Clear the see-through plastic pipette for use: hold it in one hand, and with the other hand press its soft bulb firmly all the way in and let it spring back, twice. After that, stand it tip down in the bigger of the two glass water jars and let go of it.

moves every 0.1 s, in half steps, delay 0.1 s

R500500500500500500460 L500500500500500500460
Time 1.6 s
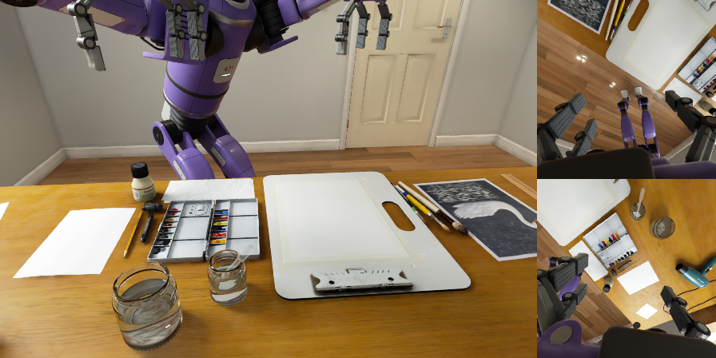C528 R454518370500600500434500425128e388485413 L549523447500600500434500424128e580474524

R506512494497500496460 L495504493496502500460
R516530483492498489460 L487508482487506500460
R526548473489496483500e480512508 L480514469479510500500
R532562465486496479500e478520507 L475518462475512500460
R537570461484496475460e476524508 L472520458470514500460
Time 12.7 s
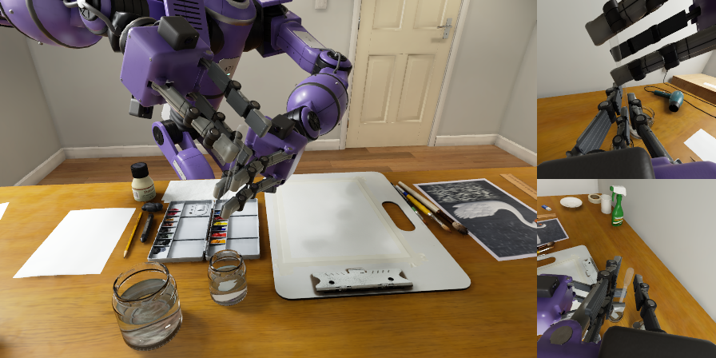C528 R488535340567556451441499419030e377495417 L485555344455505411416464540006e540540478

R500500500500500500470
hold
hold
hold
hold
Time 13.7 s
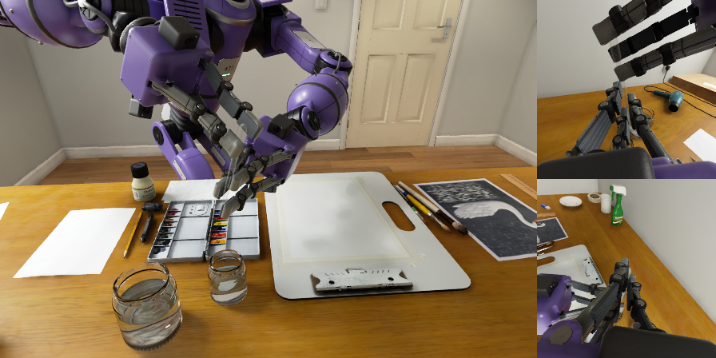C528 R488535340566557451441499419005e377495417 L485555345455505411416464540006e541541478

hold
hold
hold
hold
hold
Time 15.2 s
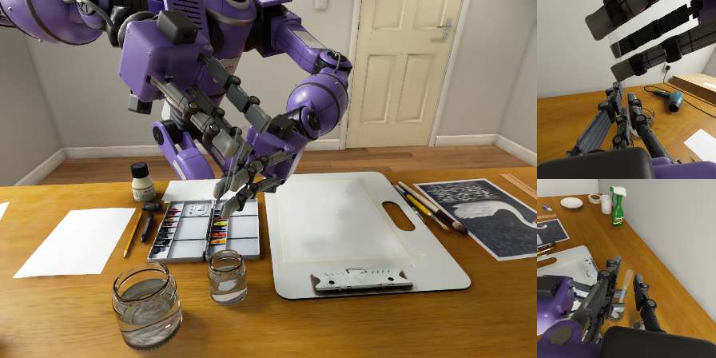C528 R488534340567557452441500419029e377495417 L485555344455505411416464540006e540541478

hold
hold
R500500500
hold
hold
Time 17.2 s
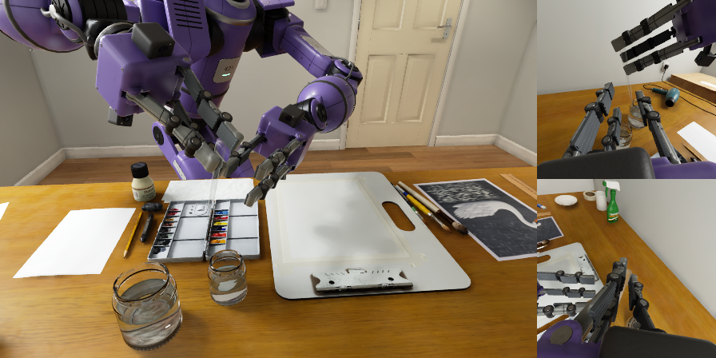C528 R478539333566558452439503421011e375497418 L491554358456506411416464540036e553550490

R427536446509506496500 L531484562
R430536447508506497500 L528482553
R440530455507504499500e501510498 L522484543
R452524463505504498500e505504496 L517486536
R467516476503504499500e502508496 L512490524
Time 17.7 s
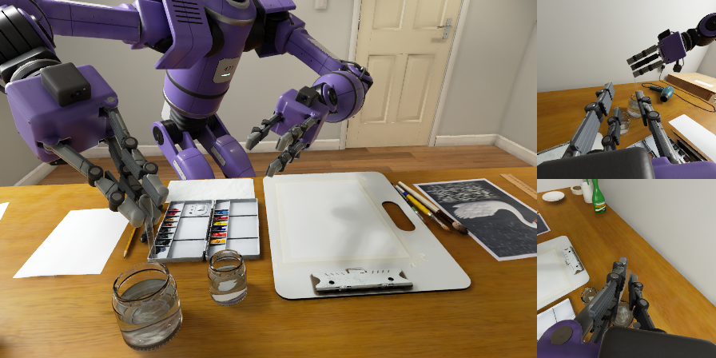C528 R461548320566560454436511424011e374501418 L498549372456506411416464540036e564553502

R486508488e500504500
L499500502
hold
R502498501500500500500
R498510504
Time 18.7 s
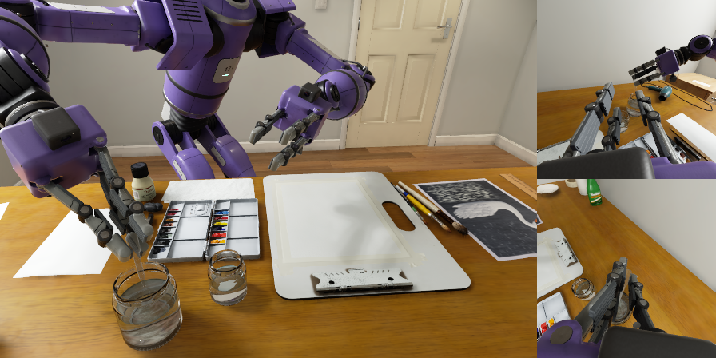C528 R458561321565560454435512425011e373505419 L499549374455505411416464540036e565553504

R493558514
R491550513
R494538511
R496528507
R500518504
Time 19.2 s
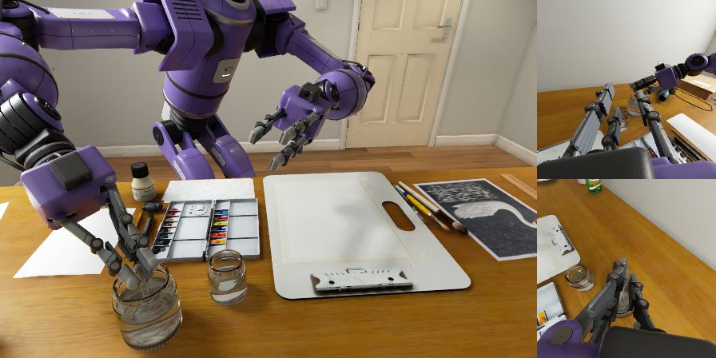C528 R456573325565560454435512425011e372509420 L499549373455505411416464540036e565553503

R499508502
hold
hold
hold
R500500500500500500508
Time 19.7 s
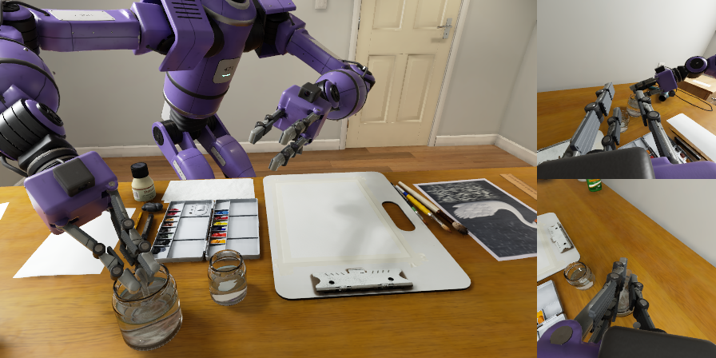C528 R456574325565561454435512425011e372510420 L499549373455505411416464540036e565553503

hold
hold
hold
hold
hold
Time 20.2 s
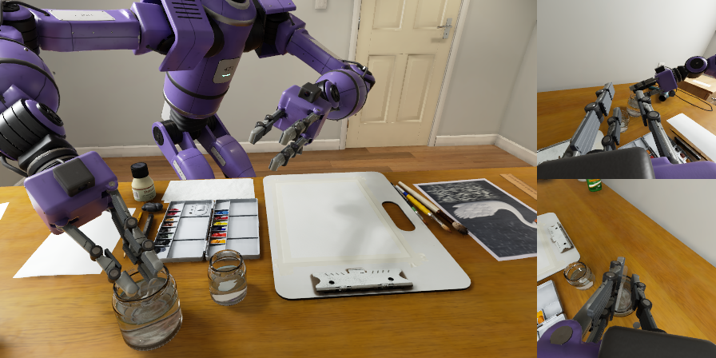C528 R456574325565560454435512425019e371510420 L499549373455505411416464540036e565553503

R495486504
R485464510
R478442516
R475424518e473470529
R474416520500500500540
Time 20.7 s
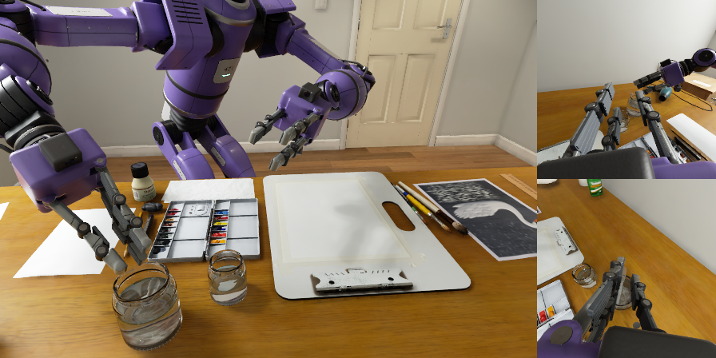C528 R452563328565560454435512425019e366505425 L499549373455505411416464540036e565553503

R475416518500500500540
R478424516500500500540
R485438512500498500540
R489460508500498500540
R496484503
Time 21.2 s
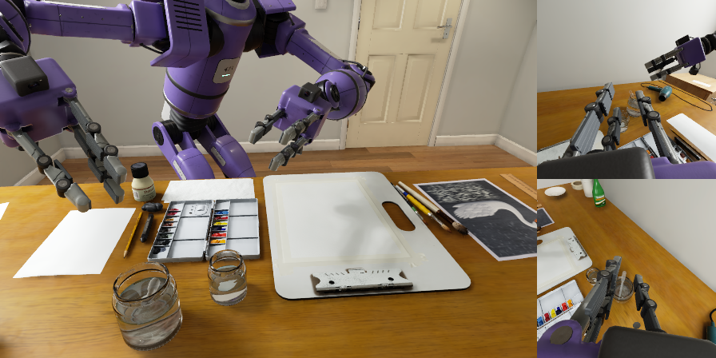C528 R446544332565561454436511424049e361502431 L499549374455505411416464540036e565553503

hold
hold
R500500500
Re499494502
hold
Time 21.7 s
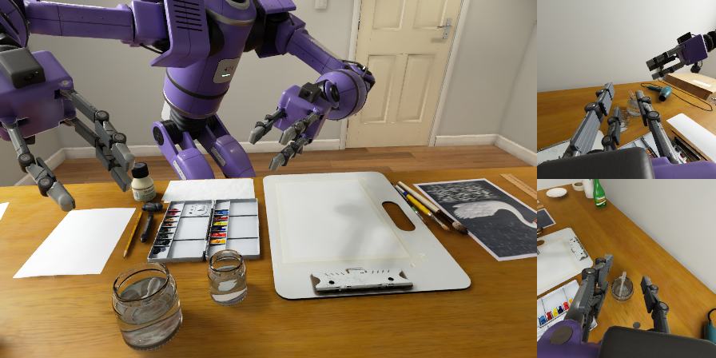C528 R446544332565561454436511424060e361502431 L499549373455505411416464540036e565553503

hold
hold
hold
hold
hold
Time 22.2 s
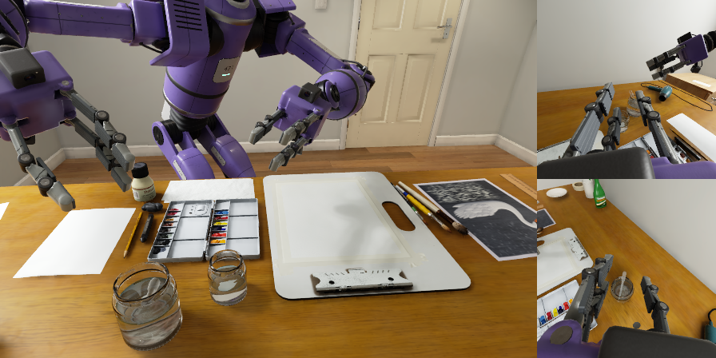C528 R446544332565561454436511424060e361501431 L499549373455505411416464540036e565553504

hold
hold
hold
hold
hold
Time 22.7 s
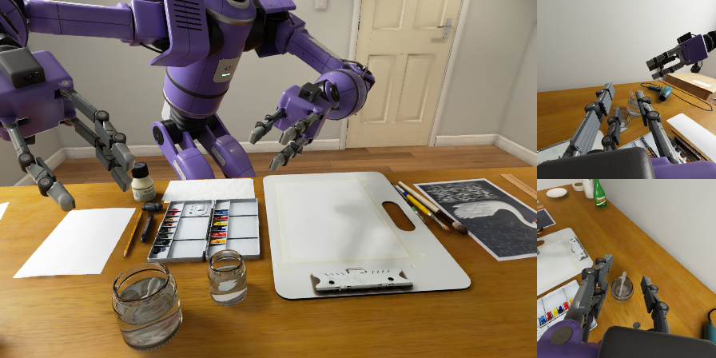C528 R446544332565561454436511424060e361501431 L499549373455505411416464540036e565553504

hold
hold
hold
hold
hold
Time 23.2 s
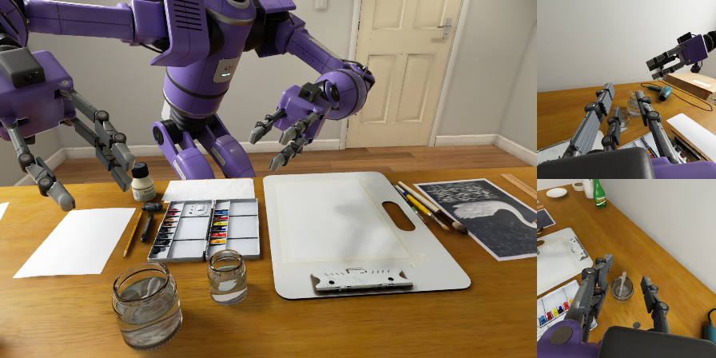C528 R446544332565561454436511424060e361501431 L499549373455505411416464540036e565553504

done
